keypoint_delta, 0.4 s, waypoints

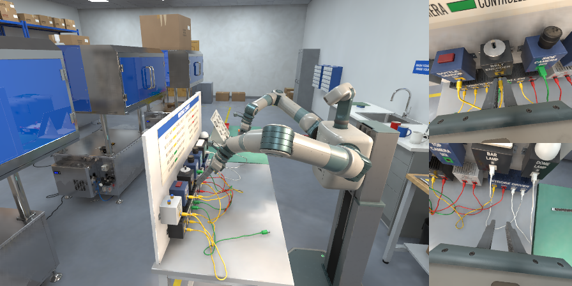R 150 567 1481, -34 94 4, 12 0 99, 30. L -75 599 1042, -61 79 8, 13 0 99, 12. Base. Camera 1623, 0 35 94, 100 0 0

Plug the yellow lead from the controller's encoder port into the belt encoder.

R500500500500500500500500500 L484500502499500487502500511 B500500500
